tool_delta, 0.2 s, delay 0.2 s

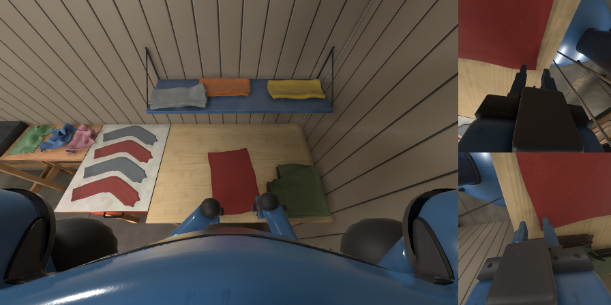R 150 820 165, -1 100 7, -10 -7 99, 33. L -71 821 142, -1 100 7, 10 7 -99, 33. Base. Head 0 58. Camera 859, 0 85 53, 100 0 0

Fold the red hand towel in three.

R495505502500500498500 L504497502500500498500 B500500500
